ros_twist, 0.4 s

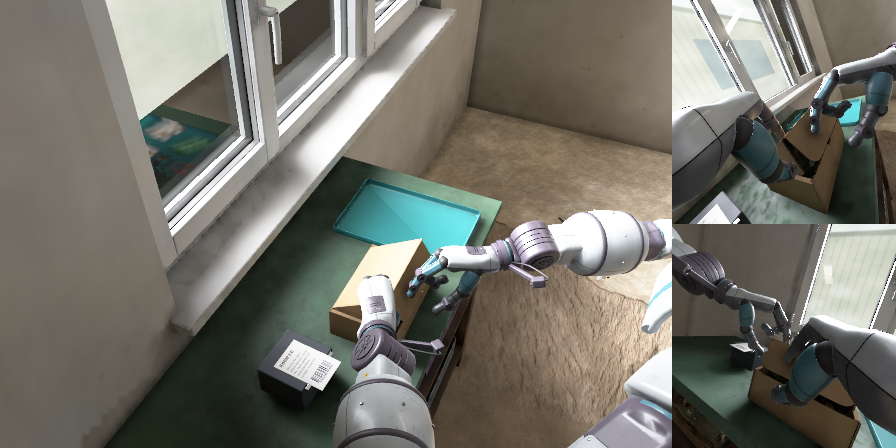R 524 -17 884, 38 56 -74, 74 29 60, 32, tips 21 22 154, 22 94 155, 9 55 92. L 590 64 903, 22 -49 -84, -61 61 -51, 32, tips 21 -21 153, 21 -93 155, 8 -54 93. Camera 230 791 1886, 40 -62 -68, -85 -52 -2

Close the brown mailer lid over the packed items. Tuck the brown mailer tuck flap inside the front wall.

right_twist: {linear: {x: 0.022, y: 0.006, z: -0.077}, angular: {x: 0.01, y: 0.02, z: 0.00}}
right_gripper: {position: 0.032}
right_thumb: {thumb_x: 0.000, thumb_y: 0.000, thumb_z: 0.000}
right_index: {index_x: -0.002, index_y: 0.000, index_z: -0.003}
right_middle: {middle_x: 0.000, middle_y: 0.000, middle_z: 0.000}
left_twist: {linear: {x: -0.022, y: -0.001, z: -0.037}, angular: {x: 0.01, y: 0.01, z: 0.00}}
left_gripper: {position: 0.031}
left_thumb: {thumb_x: 0.000, thumb_y: 0.000, thumb_z: 0.000}
left_index: {index_x: 0.000, index_y: 0.000, index_z: 0.000}
left_middle: {middle_x: 0.000, middle_y: 0.000, middle_z: 0.000}
